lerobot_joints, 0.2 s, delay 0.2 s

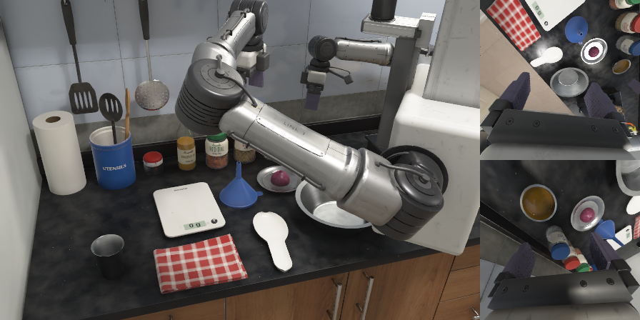R joints 43 82 -37 120 100 -88 20, 391 -400 210, 3 26 -97, -27 93 24, 94. L joints 114 14 -87 95 114 -97 83, 448 -20 395, 0 0 -100, 0 -100 0, 94. Torso joints 368. Base. Camera 26 929 849, 36 -77 -54, -90 -43 1
{"right_j1.pos": 42.8, "right_j2.pos": 82.5, "right_j3.pos": -37.0, "right_j4.pos": 120.1, "right_j5.pos": 99.6, "right_j6.pos": -88.1, "right_j7.pos": 19.9, "right_grip.pos": 100, "left_j1.pos": 113.7, "left_j2.pos": 14.1, "left_j3.pos": -86.6, "left_j4.pos": 94.6, "left_j5.pos": 113.8, "left_j6.pos": -96.9, "left_j7.pos": 82.7, "left_grip.pos": 100, "t1.pos": 367.8, "forward.pos": 0.0, "left.pos": 0.0, "turn_left.pos": 0.0}

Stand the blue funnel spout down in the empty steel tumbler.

{"right_j1.pos": 56.3, "right_j2.pos": 65.3, "right_j3.pos": -54.0, "right_j4.pos": 121.7, "right_j5.pos": 89.7, "right_j6.pos": -86.7, "right_j7.pos": 18.0, "right_grip.pos": 100, "left_j1.pos": 113.8, "left_j2.pos": 14.1, "left_j3.pos": -86.6, "left_j4.pos": 94.6, "left_j5.pos": 113.8, "left_j6.pos": -96.9, "left_j7.pos": 82.6, "left_grip.pos": 100, "t1.pos": 367.4, "forward.pos": -0.1, "left.pos": -0.1, "turn_left.pos": 0.0}
